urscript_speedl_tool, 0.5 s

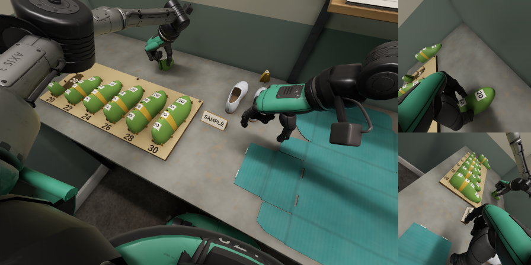R 132 355 223, 0 100 -1, -87 0 50, 47, tips 15 4 124, 15 89 126, 6 44 74, -10 40 66, -21 39 59. L -164 448 616, 0 100 0, 91 0 -43, 14, tips 15 -26 124, 15 -66 125, 6 -43 71, -10 -40 63, -21 -39 57. Base. Head 20 51. Camera 464, -4 85 53, 100 4 0

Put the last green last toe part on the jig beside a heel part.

speedl(in_tool([0.000, 0.000, 0.000, 0.00, 0.00, 0.00]), a=5) # right
rq_move(129) # right
set_thumb([0.000, 0.000, 0.000]) # right
set_index([0.000, 0.000, 0.000]) # right
set_middle([0.000, 0.000, 0.000]) # right
set_ring([0.000, 0.000, 0.000]) # right
set_little([0.000, 0.000, 0.000]) # right
speedl(in_tool([-0.001, 0.000, -0.045, 0.00, 0.00, 0.00]), a=5) # left
rq_move(254) # left
set_thumb([0.000, 0.000, 0.000]) # left
set_index([0.000, 0.000, 0.000]) # left
set_middle([0.000, 0.000, -0.009]) # left
set_ring([0.000, 0.000, -0.008]) # left
set_little([0.000, -0.001, -0.007]) # left
set_base([0.000, 0.000, 0.000])
set_head([0.00, 0.00])
